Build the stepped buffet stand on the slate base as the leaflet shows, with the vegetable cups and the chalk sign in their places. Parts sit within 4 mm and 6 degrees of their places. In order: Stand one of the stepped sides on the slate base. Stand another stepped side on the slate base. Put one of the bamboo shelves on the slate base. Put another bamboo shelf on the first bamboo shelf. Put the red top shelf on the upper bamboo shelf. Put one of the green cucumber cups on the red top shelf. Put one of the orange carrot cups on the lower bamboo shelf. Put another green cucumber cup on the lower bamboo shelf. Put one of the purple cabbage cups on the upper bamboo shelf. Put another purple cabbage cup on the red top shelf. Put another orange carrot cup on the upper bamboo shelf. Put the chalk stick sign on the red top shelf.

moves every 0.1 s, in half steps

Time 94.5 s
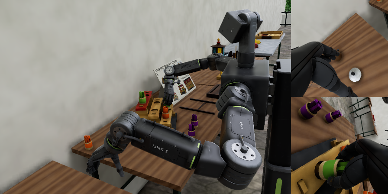C522 R522653601464593493519500402034t513515604i518561605m503561605r490555602l476555592e602597616 L461622403500600500591500458081t513510603i518411604m503410605r489410602l476412586e549600372

hold
hold
R503506501502500499500
R503514501
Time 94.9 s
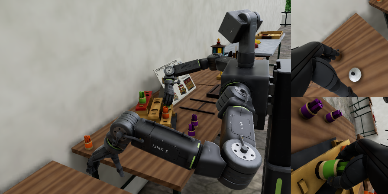C522 R522653601464593493519500402034t513515604i518561605m503561605r490555602l476555592e602597616 L461622403500600500591500458081t513510603i518411604m503410605r489410602l476412586e549600372

R502518499501500497500
R502520499
R502518499
R503516501
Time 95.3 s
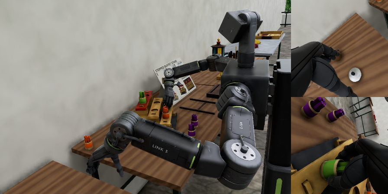C522 R522657601465594493519500402034t513515604i518561605m503561605r490555602l476555592e601598616 L461622403500600500591500458081t513510603i518411604m503410605r489410602l476412586e549600372

hold
R503504501
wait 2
Rt500511499i500493499m500496500
R503500501t500504500i500498500m500499500
R503498501t500499500i500501500m500501500r500501500l500501500
Rt500499500i500501500r500502500l500502500
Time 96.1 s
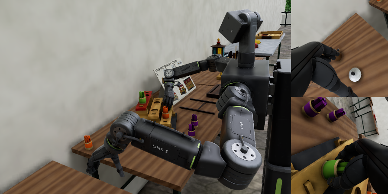C522 R522658601465594493519500402037t512513605i518562606m503562605r490555602l476556592e601599615 L461622403500600500591500458081t513510603i518411604m503410605r489410602l476412586e549600372

R503496501t500498500i500502500m500502500r500503500l500503500
R503494501t500498500i500502500m500503500r500503500l500503500
R503484501t500495500i500506500m500506500r500507500l500507500
R502470499t500491500i500511500m500511500r500513501l499516500
R502438499t500491500i500512500m500511500r500518500l499518499
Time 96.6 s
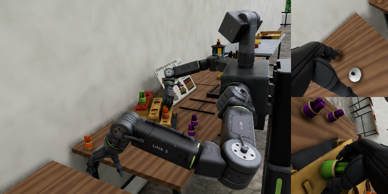C522 R522655601465594494519500402048t512508605i518569606m503569605r490564602l476566592e601598616 L461622403500600500591500458081t513510603i518411604m503410605r489410602l476412586e549600372

R505408497l501512498
R520394487500496500500e525460506
R541406475500492500500l501502499e539464506
R567454456498486501500l501500500e556480507
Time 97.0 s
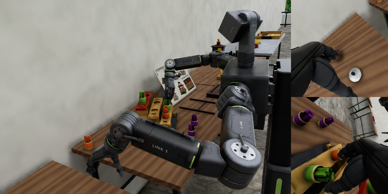C522 R524640599465593493521501402062t512502605i518577606m503576605r490577602l477578591e605592617 L461622403500600500591500458081t513510603i518411604m503410605r489410602l476412586e549600372

R586506442498482501500l500501500
R598544435498478501500
R602560432498478501500
R602566432498478501500
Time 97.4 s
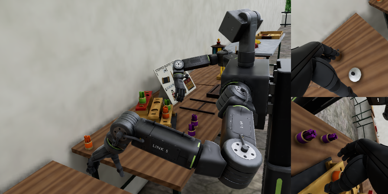C522 R540643588465593489532501405062t512502605i518577606m503576605r490577602l477579590e618593617 L461622403500600500591500458081t513510603i518411604m503410605r489410602l476412586e549599372

R602566432498478501500
R597564436497478499500
R586560442497480499500
R559554459497486499500
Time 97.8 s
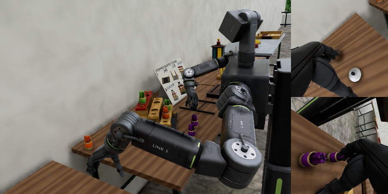C522 R556654577466593485543501410062t512502605i518577606m503576605r490577602l477579590e628595616 L461622403500600500591500458081t513510603i518411604m503410605r489410602l476412586e549599372

R533544477
R514530492
hold
R503504501
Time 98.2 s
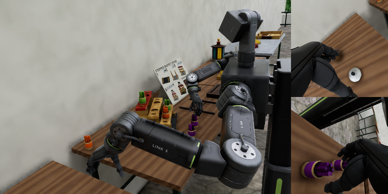C522 R559660574467593483546500411062t512502605i518577606m503576605r490577602l477579590e629596616 L461622403500600500591500458081t513510603i518411604m503410605r489410602l476412586e549599372

hold
hold
R501520502t500504500i500496500m501495500r500494500l500495501
R501542502
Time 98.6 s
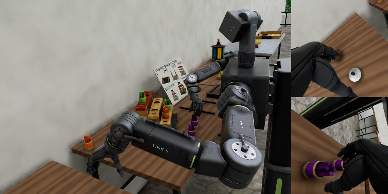C522 R559662575467593483546500411058t512503605i518575606m503574605r490574602l477575591e629597616 L461622403500600500591500458081t513510603i518411604m503410605r489410602l476412586e549599372

R501562502t500504500i500496500m500495500r500495500l500496501e480512503
R503570501t500504500i500496500m500495500r500495500l500494500e478514502
R503562501t500504500i500496500m500495500r500495500e478512502
R503546501t500504500i500496500m500495500r500495500l500495500
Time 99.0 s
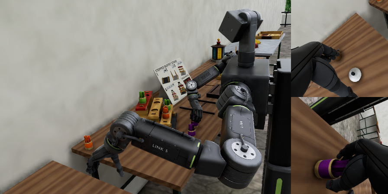C522 R559673575467593483546500411048t512508605i518570606m503568605r490568602l477568592e625599616 L461622403500600500591500458081t513510603i518411604m503410605r489410602l476412586e549599372

R503526501501500502500t500504500i500495500m500495500r500495500l500495500
Rt500504500i500495500m500495500r500495500l500495500
Rt500504500i500495500m500495500r500495500l500495500
Rt500504500i500494500m500495500r500495500l500495500
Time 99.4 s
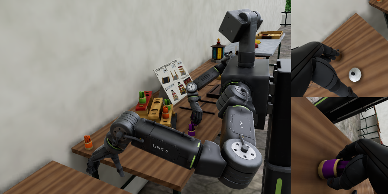C522 R559675575466593483546500411038t512512605i518564606m503562606r490562602l477562592e624600616 L461622403500600500591500458081t513510603i518411604m503410605r489410602l476412586e549600372

Rt500505500i500494500m500494500r500495500l500495500
Rt501500500i500494500m500499500r500496500l500495500
Rt501505499i500498499m500499499r500496500
Rt501511499i499497499m500498499
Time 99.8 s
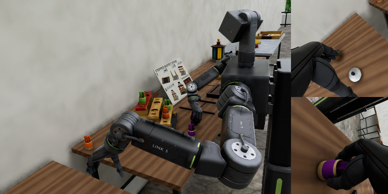C522 R559675575466593483546500411036t513512605i518561606m503560605r490556602l477557592e624600616 L461622403500600500591500458081t513510603i518411604m503410605r489410602l476412586e549599372

Rt501517497i499495498m500497498
Rt500515498i499493499m500496499
Ri500490498m500494498r500498500l500499500
hold
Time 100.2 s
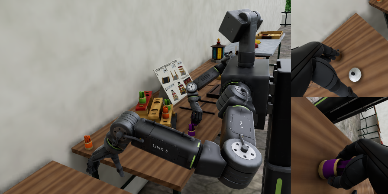C522 R559675575466593483546500411034t512515605i518561605m503561605r490554602l477556592e624600616 L461622403500600500591500458081t513510603i518411604m503410605r489410602l476412586e549599372

R502492499
R502476499
R502448499
R500414500
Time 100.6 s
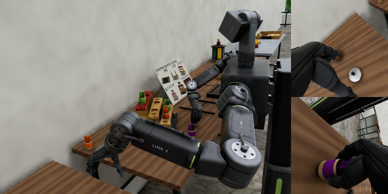C522 R559670575466593483546500411034t512514605i518561605m503560605r490553602l477556592e626599616 L461622403500600500591500458081t513510603i518411604m503410605r489410602l476412586e549600372

R494388501
R486372500498502501500
R468370498500504500500
R448374499499508498500
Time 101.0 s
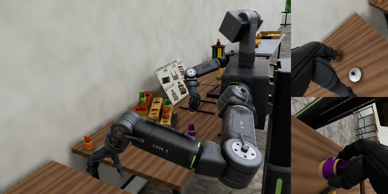C522 R556649575466593484544501410034t512514605i518561605m503560605r490553602l477556592e629594616 L461622403500600500591500458081t513510603i518411604m503410605r489410602l476412586e549599372

R426388499499510498500
R405406498497514499500e421476509
R390424497498516501500e404478505
R379442497500518500500e395478497
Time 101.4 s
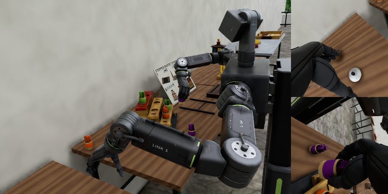C522 R542635575466593485538500408034t512514605i518561605m503560605r490553602l477556592e617591617 L461622403500600500591500458081t513510603i518411604m503410605r489410602l476412586e549599372

R371458497500520500500e389482491
R366468496501522502500
R367482498501522502500
R371500497501520502500
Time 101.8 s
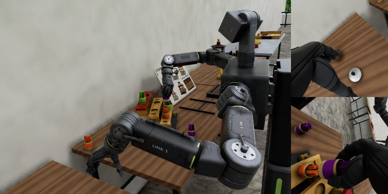C522 R516629575465593490526499403034t512514605i518561605m503560605r490553602l477556592e598588615 L461622403500600500591500458081t513510603i518411604m503410605r489410602l476412586e549600372

R390526500499516503500
R416554500499512503500e428520474
R447564502
R471556502
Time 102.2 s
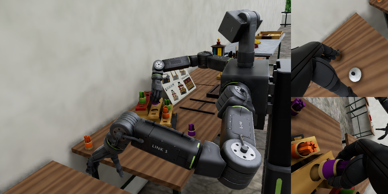C522 R502637574464593492520499402034t512514605i518561605m503560605r490553602l477556592e584591611 L461622403500600500591500458081t513510603i518411604m503410605r489410602l476412586e549600372

R489540502
hold
hold
hold
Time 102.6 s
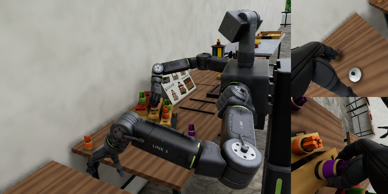C522 R501641575463593492519499402034t512514605i518561605m503560605r490553602l477556592e583593610 L461622403500600500591500458081t513510603i518411604m503410605r489410602l476412586e549600372

hold
R502506499506500501500
R503512498511500503500
R503518498511500503500
R503518498
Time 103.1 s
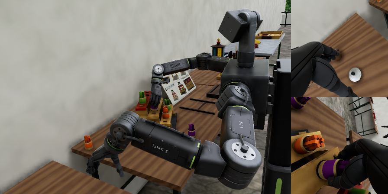C522 R501642574463593496519503402034t512514605i518561605m503560605r490553602l477556592e583593610 L461622403500600500591500458081t513510603i518411604m503410605r489410602l476412586e549600372

R503518501
R503516501
Rt501515497m501495499
R503504501
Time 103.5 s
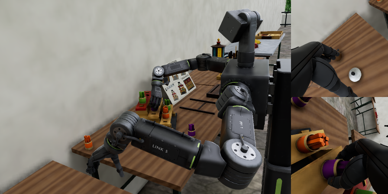C522 R501645574462593497519505402034t512514605i518561605m503560605r490553602l477556592e583594610 L461622403500600500591500458081t513510603i518411604m503410605r489410602l476412586e549600372

hold
hold
Rt501507499i499496499m500497500
R503500501t501500500i500500501m499500500
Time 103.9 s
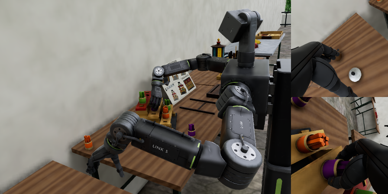C522 R501645574462593497519505402034t512514605i518561605m504560605r490553602l477556592e583594610 L461622403500600500591500458081t513510603i518411604m503410605r489410602l476412586e549600372

R503498501t500499500i500501500m500501500r500501500l500501500
Rt500499500i500502500m500502500r500502500l500502500
R503494501t500499500i500502500m501503500r500503500l500503500
R503492501t500498500i500503500m500503500r500504500l500504500
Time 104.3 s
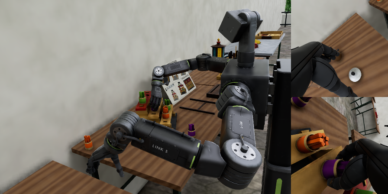C522 R501645574462593497519505402039t512512605i518563606m503563606r490555602l477558592e583594610 L461622403500600500591500458081t513510603i518411604m503410605r489410602l476412586e549600372

R503482501t500493500i500508500m500509500r500513500l500513500
R503468501t500489500i500513500m500513500r500520500l499517500
R503434501t501492500r500517500l501514499e500468500 Le500498500
R506406499500502500500e503452501
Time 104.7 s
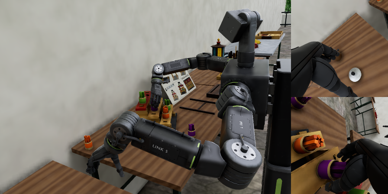C522 R501640574462593497519505402060t512503605i518575606m503575606r490574602l476575592e583592610 L461622403500600500591500458081t513510603i518411604m503410605r489410602l476412586e549600372

R526398489500504496500l501503499 Le500500500
R550416474500508488500
R575468458498510482500
R591524449499512479500
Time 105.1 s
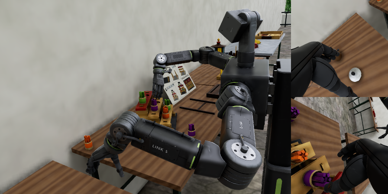C522 R508626571467594499516504401063t513501605i518577606m504576605r490577602l477578591e587584612 L461622403500600500591500458081t513510603i518411604m503410605r489410602l476412586e549600372

R599560443498514478500
R602574441497514476500
R604578440496514474500
R606578439496514474500
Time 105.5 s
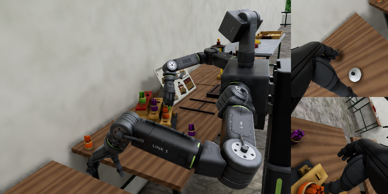C522 R525637561480598500508502400063t513501605i518577606m504576605r490577602l477578591e596587615 L461622403500600500591500458081t513510603i518411604m503410605r489410602l476412586e549600372

R606578439497514476500e536520508
R603578439497514476500e528516506
R596574443498514478500
R586570449497512480500
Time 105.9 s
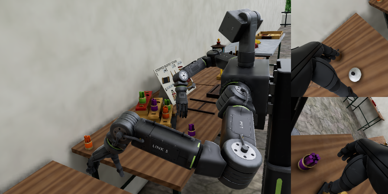C522 R542651550494600501499500400063t513501605i518577606m504576605r490577602l477578591e601591616 L461622403500600500591500458081t513510603i518411604m503410605r489410602l476412586e549600372

R561558465499508487500
R533546482
R515530493
R504514500499500498500
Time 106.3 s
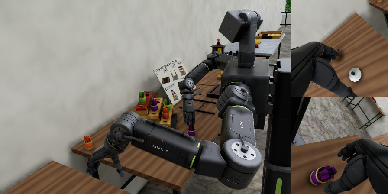C522 R550659546500600500496500400063t513501605i518577606m504576605r490577602l477578591e602594616 L461622403500600500591500458081t513510603i518411604m503410605r489410602l476412586e549600372

R503504501
hold
hold
R504520502t500504500i500497500m500495500r500495500l500495501
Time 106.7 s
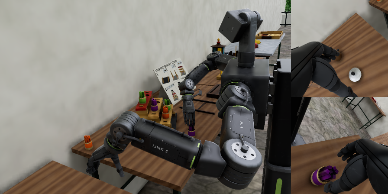C522 R550660546500600500496500400062t513502605i518577606m504576606r490577602l477578591e602595616 L461622403500600500591500458081t513510603i518411604m503410605r489410602l476412586e549600372

R504542502
R504562502t500504500i500497500m500495500r500495500l500496501
R504570502t500504500i500497500m500495500r500495500l500495500
R502562503t500504500i500496500m500495500r500495500l500495500e485520495
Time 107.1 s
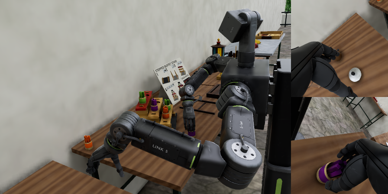C522 R550670546500600500496500400052t513507605i518573606m504569606r490570602l477570592e600599615 L461622403500600500591500458081t513510603i518411604m503410605r489410602l476412586e549600372

R504546502t500504500m500495500r500495500l500496500e488514496
R503526501t500504500i500496500m500495500r500495500l500496500
Rt500504500i500496500m500494500r500495500l500495500
Rt500504500i500496500m500494500r500495500
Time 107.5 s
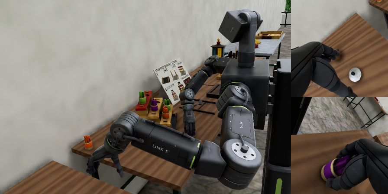C522 R550675546500600500496500400041t513511605i518568606m504563606r490563602l477564592e599601615 L461622403500600500591500458081t513510603i518411604m503410605r489410602l476412586e549600372

Rt500504500i500495500m500494500r500495500l500496500
Rt500505500i500495500m500494500r500495500l500495500
Rt499500500i500494500m500500499r500495500l500495500
Ri500494500r500495500l500495500
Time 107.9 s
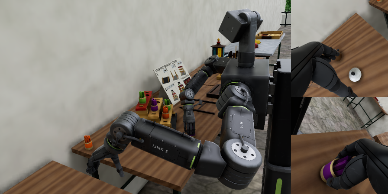C522 R550675546500600500496500400037t513512605i518561606m504561606r490557602l477559592e599601615 L461622403500600500591500458081t513510603i518411604m503410605r489410602l476412586e549600372

Ri500494499m500500499r500495500l500495500
Rt500503500i500498500r500498500l500498500
Rt501509499i500497499m500498500
Rt501514498i499495499m500497499
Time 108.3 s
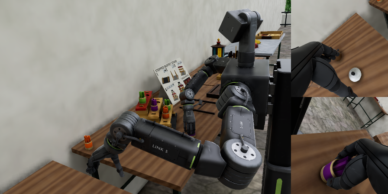C522 R550675546500600500496500400035t513513605i518560606m503561605r490554602l477556592e599601615 L461622403500600500591500458081t513510603i518411604m503410605r489410602l476412586e549600372

Rt501514498i499493498m500496499
R503500501t501510499i499494499m500497499
Rt501509499
Ri500494499
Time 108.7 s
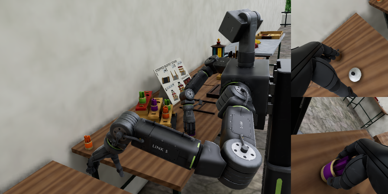C522 R550675546500600500496500400034t513513605i518560606m503560605r490554602l477556592e599601615 L461622403500600500591500458081t513510603i518411604m503410605r489410602l476412586e549600372

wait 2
R503484501
R503462501
R501426502
R501396502
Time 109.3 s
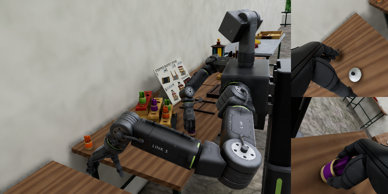C522 R550670546500600500496500400034t513513605i518560606m503560605r490554602l477556592e600599615 L461622403500600500591500458081t513510603i518411604m503410605r489410602l476412586e549600372

R498374504500502500500
R494364509500506500500t500512498i500493498m500496499e525444506 Le500500500
R484362519500512500500t500513498i500492498e526442505
R471366530500518500500t500514498e523446502
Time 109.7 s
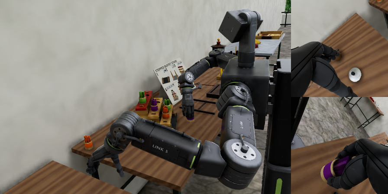C522 R549648548500600500493500400034t513514605i518560605m503560605r490554602l477556592e605590617 L461622403500600500591500458081t513510603i518411604m503410605r489410602l476412586e549600372

R452380548500526500500e513458499
R436396563500534500500e509466499
R422418576499542498500e502474499
R417440582500548500500e493480497
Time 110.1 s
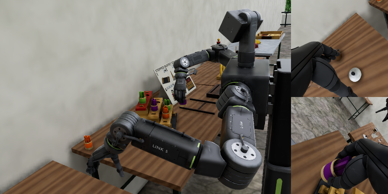C522 R539629557500600500475500403034t512514605i518560605m503561605r490554602l477556592e607583616 L461622403500600500591500458081t513510603i518411604m503410605r489410602l476412586e549600372

R413458587500550500500e486484497
R411472588500550500500e479490497
R411478588501550502500e472486494
R411482588501550502500
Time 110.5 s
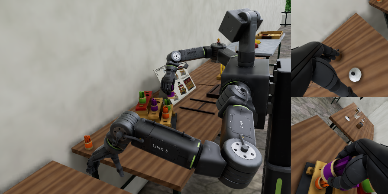C522 R524623572501600499448500415034t512514605i518560605m503561605r490554602l477556592e604581616 L461622403500600500591500458081t513510603i518411604m503410605r489410602l476412586e549599372

R409482589501550502500
R409482589501550502500
R411482588501550502500
R411484588501550502500e447484483
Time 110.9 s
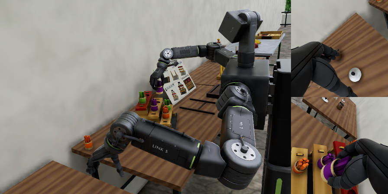C522 R508620587501600499425500433034t512514605i518560605m503561605r490554602l477556592e597579614 L461622403500600500591500458081t513510603i518411604m503410605r489410602l476412586e549600372

R411486588501550502500
R412494585502550503500
R427520571502542503500
R445546555503532501500
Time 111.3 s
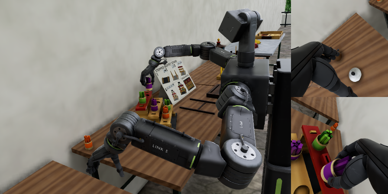C522 R494619600500600499411500454034t512514605i518560605m503561605r490554602l477556592e587578611 L461622403500600500591500458081t513510603i518411604m503410605r489410602l476412586e549600372

R469556533503520501500t502513498m501495499
R485548518
R497530507
Rt501509499i499494499m500496499
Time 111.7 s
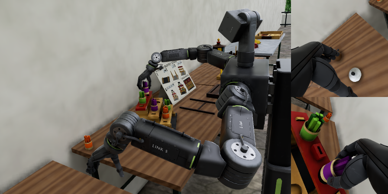C522 R488627605500600500406500465034t513514605i518560605m504560605r490554602l477556592e584581610 L461622403500600500591500458081t513510603i518411604m503410605r489410602l476412586e549600372

hold
hold
hold
R503506501501500502500
